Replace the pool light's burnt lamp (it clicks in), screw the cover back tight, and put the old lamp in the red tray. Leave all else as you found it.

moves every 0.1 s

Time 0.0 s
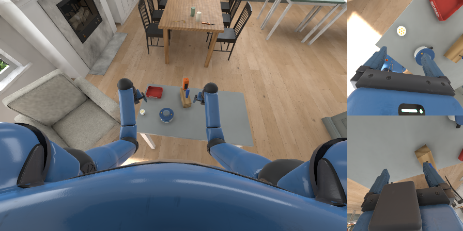C562 R553685371500597526404493527094e553646278 L439678366504599515588489546094e443647282

hold
R500490500
R500475500
R500467500
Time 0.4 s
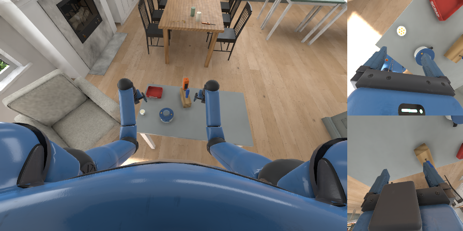C562 R553678371500597526404493527094e553645279 L439678366504599515588489546094e443647282

R500467500
R500477499
R500490500
hold
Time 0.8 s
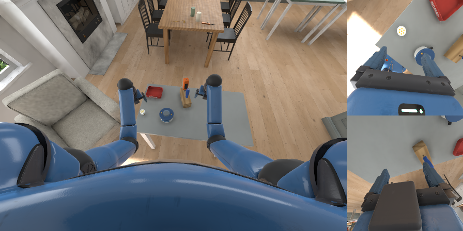C562 R553670371500597526404493527094e553644282 L439678366504599515588489546094e443647282

hold
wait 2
B502500502
B506500506
R500500500 B512500513
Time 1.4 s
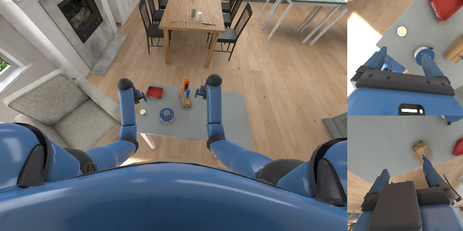C562 R553670371500597526404493527094e553644283 L439677366504599515588489546094e443647283

B517500519
B522501524
B526501528
B529501531
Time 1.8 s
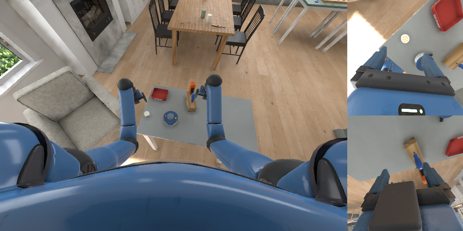C562 R553670371500597526404493527094e553644282 L439678366504599515588489546094e443647283

B530501532
B531501533
L500499499 B530501533
B528501532
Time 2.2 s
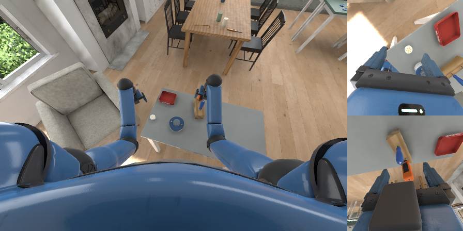C562 R553670371500597526404493527094e553644282 L439678366504599515588489546094e443647282

B525501528
B522501523
B517501519
B512500514
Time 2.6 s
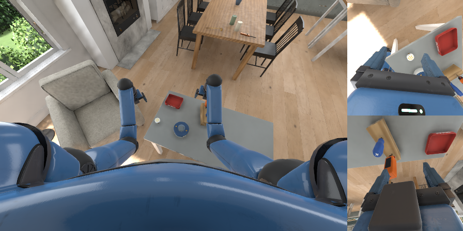C563 R553670371500597525404493527094e553644281 L439678365504599515588489546094e443647281

B506500507
hold
hold
hold
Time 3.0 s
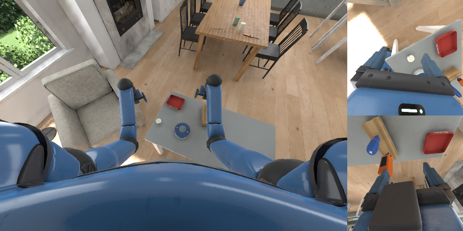C562 R553670371500597526404493527094e553644282 L439678366504599515588489546094e443647282

hold
hold
hold
R501501504500514500474 L508505494503487499460
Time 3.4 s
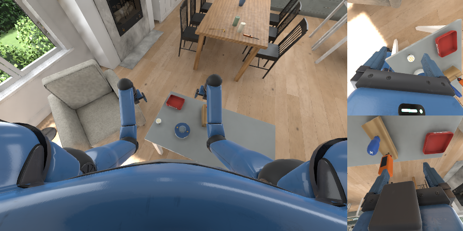C562 R553670371500597526404493527094e553644282 L439678366504599515588489546094e443647282

R503501506500528500500 L517510487506472498460
R504501505500537500500 L520512484508463496460
R504501505500542500500 L520511484509458495460
R504501505500544500500 L518512485509456493461
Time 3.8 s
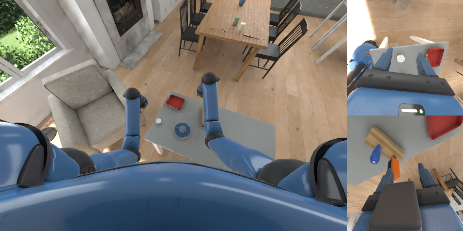C562 R554671374513597522431493572068e551642286 L447683360498596527552478583058e446651269

R504501505500545500500 L517512487509455491500
R504502505500545500500 L516511488507454489500
R504502504500545500500 L516510488506454487500
R504502502500545500500 L515510487505455486500
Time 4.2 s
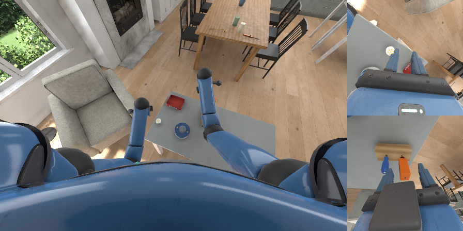C562 R556672376524597508493493600068e549636294 L454688354492594534483465592034e447653257

R503501501500545500500 L515510486503455485500
R503501501500545500500 L516510486502454485500
R503501501500544500500 L516510486501455484500
R503501501500544500500 L515510486499455484500
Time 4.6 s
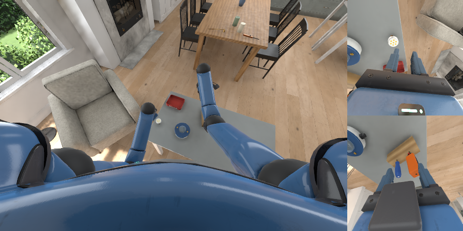C562 R558673376524597491558493581068e549629303 L461692348491594531422474556034e447654254

R503501501500545500500 L515510486497456484500
R502502501501545500500 L515509486493458485500
R502502501503544501500 L515509485488461486500
R502501502507543502500 L515508486484465486500
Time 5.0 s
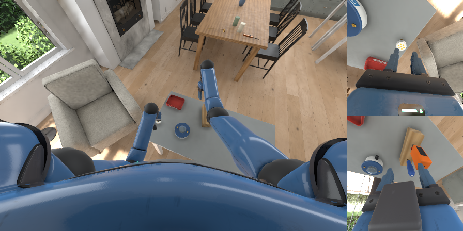C562 R559674377513597480596493526068e552623309 L468697341496599516400497498034e448653256

R502502504511542502500 L515507486481467485500
R504502504513542501500 L515506486480469484500
R505502504514542499500 L516506486481470483500
R506502503513543496500 L516505487482470483500
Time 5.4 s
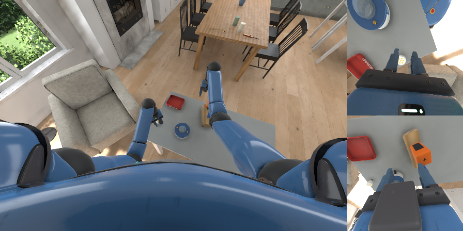C562 R560675378503600494592495461068e556629303 L475700335519598489414511449034e448652263

R506501502512543494500 L517505488483470482500
R507501502511542492500 L518505489484469481500
R509501500510542490500 L518505490485469481500
R510501499508542489500 L518505491487468482500
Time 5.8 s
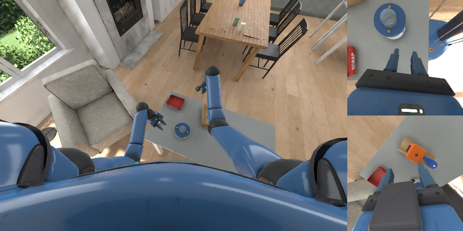C562 R564675379515599505548497412068e554633298 L483702330552583482451512413034e447653260

R511501498506540489500 L519506491489468482500
R511501497504535489500 L520506490492467482500
R509500497502529491500 L520507491493467484500
R505500497501517495500 L518508491495471487500
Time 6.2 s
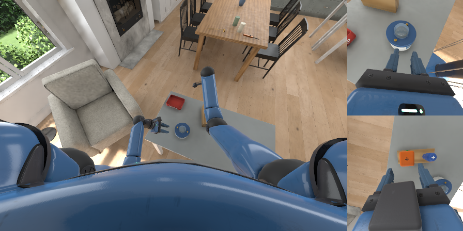C562 R569676378533595498495500400068e552631300 L491705326576565504502504400034e446654244

L516507492498476490500
L509504495499486494500
R500499500 L502501498500495498500
hold
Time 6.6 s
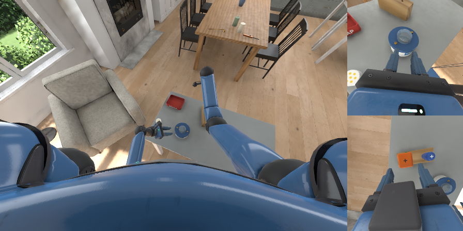C562 R569676378534594497490500400068e551631301 L495707324579558521526500403034e445653234

hold
hold
hold
hold
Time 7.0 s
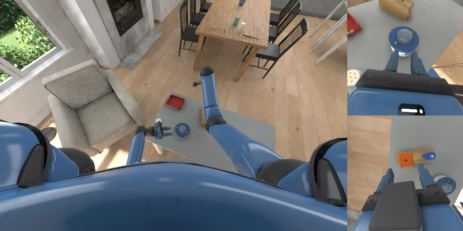C562 R569676378534594497491500400068e551631300 L495707323579558521526500403034e445653234

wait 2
L500500499
hold
R500500499
hold
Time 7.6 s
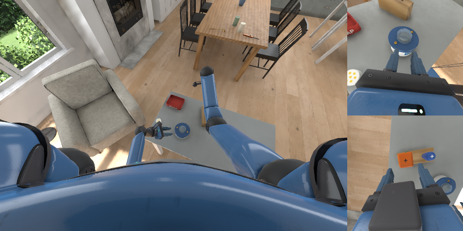C562 R569676378534594497491500400068e551631300 L495707323579558521526500403034e445653233

hold
R512503497500501500500 L511501502
R523508495500502499500 L522503505
R523519495500502500500 L529507507
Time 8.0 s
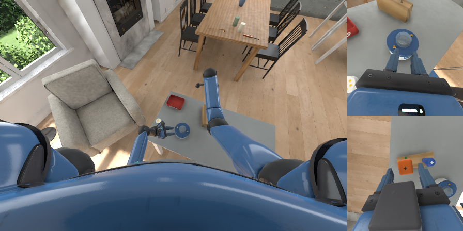C562 R575678376534594496489500401068e554632299 L502708324579558521526500403034e444653235

R517529496500502500500 L529511507
R509534498 L521515505
R502534500 L512518503
R499528500 L504515501
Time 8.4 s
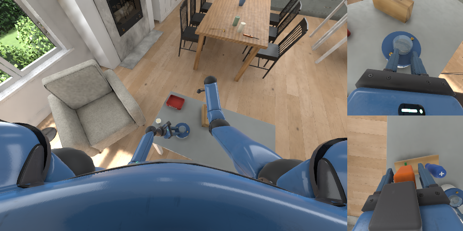C562 R578694375534594495487500401068e555633298 L510715326579558521526500403034e444654241

R499520499500500500460 L500510500
R499510499500500500460 L499509500
R500503500500500500460 L500512498
R500500501500500500460 L500513497
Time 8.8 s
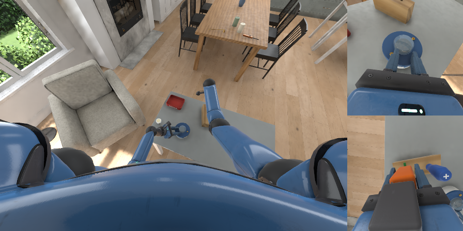C562 R578697376534594496487500401047e555633300 L510716328580556522526500403034e445654244

R500501502500500500460 L499513497
R500501502500500500490
R500501501500500500490
R500501501499500500490
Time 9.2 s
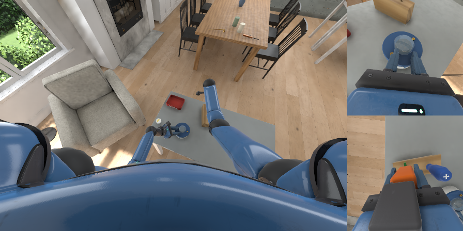C562 R578697376534594496487501401046e555633299 L510716328581555522526500403034e445654244

hold
hold
hold
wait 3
R501502503
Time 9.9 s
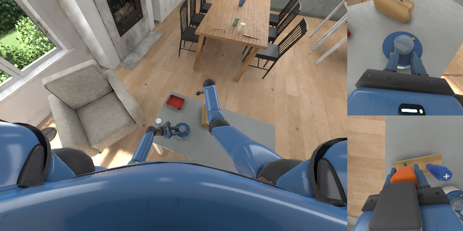C562 R578697376535594496487501401046e555633299 L510716328581555522526500403034e445654244

hold
hold
hold
hold
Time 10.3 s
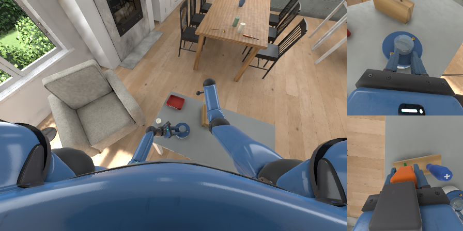C562 R579697376534594495487500401046e556632300 L510716328581555522526500403034e445654244

R500487502
R500471502
R500457502
R498450501500498500500
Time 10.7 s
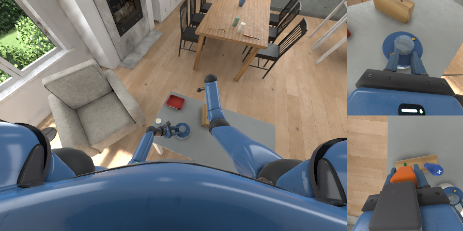C562 R578686376534594495487500401046e555633299 L510716328581555522526500403034e444654243

R488459495500492500500
R476474489500484500500
R466486484500476500500
R460491481500471500500
